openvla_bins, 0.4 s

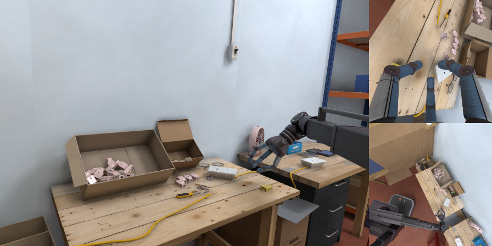R 280 165 946, -75 66 5, -44 -54 71, 38, tips 0 -27 146, 23 13 147, -23 14 146. Camera 392, 5 -99 -16

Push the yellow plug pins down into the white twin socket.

157 139 123 127 83 107 69 128 128 128 128 128 128 128 128 128
